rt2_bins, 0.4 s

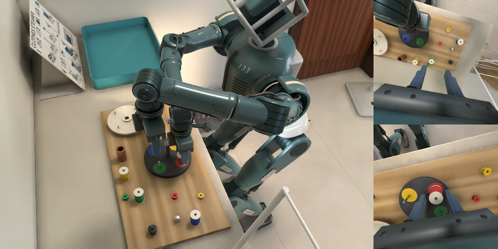R 387 193 75, 0 1 -100, -1 100 1, 48. L 497 297 296, 0 0 -100, 0 100 0, 44. Base. Camera 602 914 1045, -21 -64 -74, -95 31 0

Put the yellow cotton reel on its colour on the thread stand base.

0 144 100 175 128 128 128 144 153 101 77 127 126 134 152 128 128 128
